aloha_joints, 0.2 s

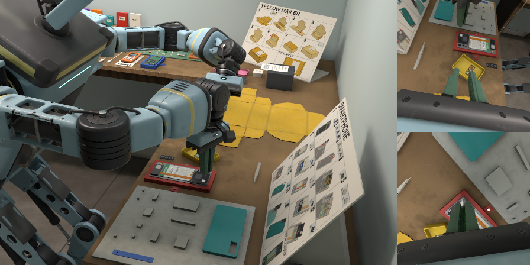R joints 122 15 -90 82 -90 90 -83, 550 -34 72, 1 0 -100, -49 -87 0, 8. L joints 112 55 -78 97 -57 68 -59, 529 181 126, -4 -72 -70, -100 6 -1, 20. Torso joints 345. Base. Camera 728 -940 676, -19 86 -48, 97 24 4
[1.949, 0.963, -1.355, 1.691, -0.997, 1.187, -1.027, 0.18, 2.125, 0.254, -1.572, 1.436, -1.570, 1.570, -1.454, 0.07, 0.345, 0.000, 0.000, 0.000]

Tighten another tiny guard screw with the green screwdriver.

[1.949, 0.962, -1.355, 1.691, -0.997, 1.187, -1.027, 0.18, 2.119, 0.259, -1.566, 1.445, -1.577, 1.568, -0.961, 0.00, 0.345, 0.000, 0.000, 0.000]
